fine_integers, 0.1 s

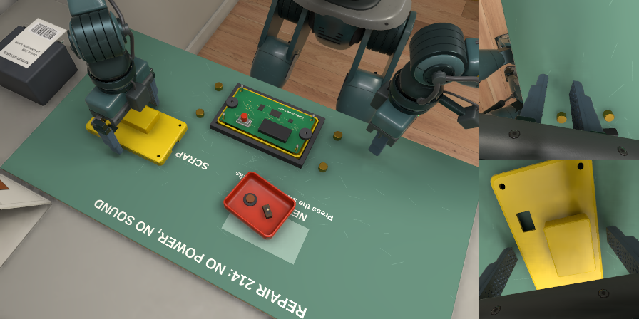R 491 -219 36, 0 0 -100, -100 0 0, 110. L 334 199 53, 0 0 -100, 96 -28 0, 28. Base. Camera 756 134 617, -43 -22 -88, -46 89 0
49094,-21882,3550,22246,-22158,-56,11000,33369,19867,5306,25123,18853,36,2792,0,0,0

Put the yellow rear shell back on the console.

49091,-21882,2950,22259,-22171,-19,11000,33368,19868,5301,25123,18856,34,2792,-21,-8,1
